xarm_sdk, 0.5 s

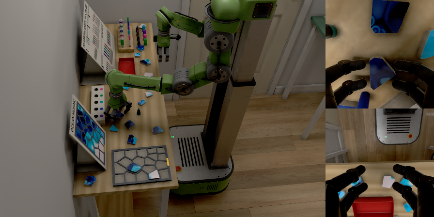R 236 -190 121, 0 0 -100, 0 100 0, 48, tips 18 -32 147, 18 32 147, -18 32 147, -18 -31 147. L 489 118 7, 0 0 -100, 74 67 0, 43, tips 19 29 130, 18 -30 130, -18 -30 130, -18 29 130. Base. Camera 443 1218 1302, -10 -65 -75, -99 11 4
right.set_servo_cartesian([236.2, -190.0, 120.8, -180.0, -0.1, -180.0])
right.set_gripper_position(323)
right.move_thumb(18.4, -32.4, 146.5)
right.move_index(18.4, 31.5, 147.0)
right.move_middle(-18.4, 31.5, 147.0)
right.move_ring(-18.4, -31.5, 147.0)
left.set_servo_cartesian([489.2, 117.6, 6.7, -180.0, -0.3, 132.2])
left.set_gripper_position(291)
left.move_thumb(18.6, 29.5, 130.1)
left.move_index(18.4, -29.6, 130.0)
left.move_middle(-18.4, -29.5, 130.4)
left.move_ring(-18.4, 29.5, 130.4)
base.move(0.0, 0.0, 0.0)

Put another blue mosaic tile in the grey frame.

right.set_servo_cartesian([236.0, -190.0, 120.8, -180.0, -0.1, -180.0])
right.set_gripper_position(325)
right.move_thumb(18.4, -32.7, 146.5)
right.move_index(18.4, 31.9, 147.0)
right.move_middle(-18.4, 31.9, 147.0)
right.move_ring(-18.4, -31.8, 147.0)
left.set_servo_cartesian([489.0, 117.7, 4.2, -180.1, -0.2, 132.3])
left.set_gripper_position(225)
left.move_thumb(18.6, 23.5, 130.1)
left.move_index(18.4, -25.6, 130.0)
left.move_middle(-18.4, -24.5, 130.4)
left.move_ring(-18.4, 24.5, 130.4)
base.move(0.1, 0.1, 0.0)
